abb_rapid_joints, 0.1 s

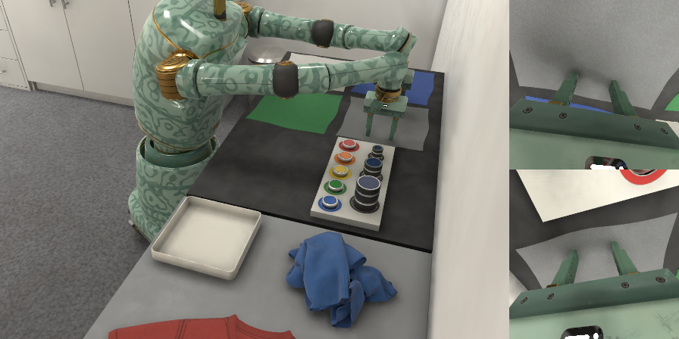R joints 123 3 -100 40 -113 110 -89, 726 -84 793, 0 -1 -100, -100 1 0, 55. L joints 110 2 -64 40 113 -130 -10, 730 95 793, 0 0 -100, -100 1 0, 54. Torso joints 81. Base. Camera 768 -1296 1553, -27 75 -61, 94 33 0
T_ROB_R: MoveAbsJ [122.5,3.1,-100.3,40.2,-113.0,109.9,-88.8], vmax, fine, tool0;
T_ROB_R: g_MoveTo 55.4;
T_ROB_L: MoveAbsJ [110.4,2.3,-63.5,39.6,113.5,-129.9,-9.8], vmax, fine, tool0;
T_ROB_L: g_MoveTo 54.0;
Set_torso [81.3];
Set_base [0.0,0.0,0.0];

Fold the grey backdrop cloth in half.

T_ROB_R: MoveAbsJ [122.4,3.0,-100.3,39.9,-113.1,109.8,-88.8], vmax, fine, tool0;
T_ROB_R: g_MoveTo 55.1;
T_ROB_L: MoveAbsJ [110.2,2.2,-63.6,39.3,113.1,-129.5,-10.3], vmax, fine, tool0;
T_ROB_L: g_MoveTo 58.0;
Set_base [0.1,0.0,0.0];
